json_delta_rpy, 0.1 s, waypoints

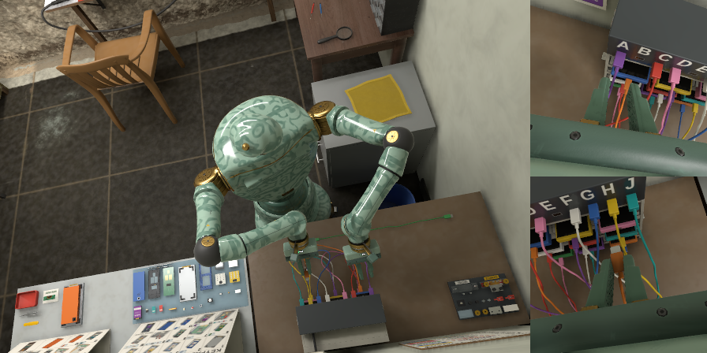R 504 -107 219, 59 -23 -77, -36 -93 1, 14. L 617 63 224, 62 -19 -76, -30 -95 -1, 23. Base. Camera 727 -106 1577, -41 3 -91, 48 86 -18

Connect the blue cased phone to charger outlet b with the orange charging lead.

{"right": {"position": {"x": 59.7, "y": 77.6, "z": 8.1}, "rotation": {"roll": 0.2, "pitch": -0.4, "yaw": -0.9}, "grip": 0.00}, "left": {"position": {"x": -5.8, "y": 105.4, "z": 2.7}, "rotation": {"roll": -0.2, "pitch": 0.0, "yaw": 14.2}, "grip": 0.23}}
